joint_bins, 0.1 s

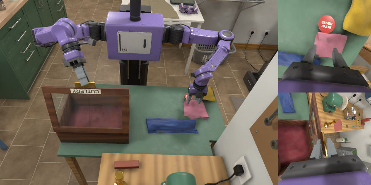R joints 106 55 107 100 -60 -90 156, 579 -187 386, 59 37 -72, 77 1 64, 20. L joints 98 88 76 125 -61 -103 70, 392 356 72, 0 0 -100, -1 100 0, 53. Torso joints 757. Base. Camera 1131 8 931, -68 2 -73, -1 100 4

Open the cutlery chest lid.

129 126 127 125 129 126 129 54 128 128 128 128 128 128 128 145 128 128 128 128
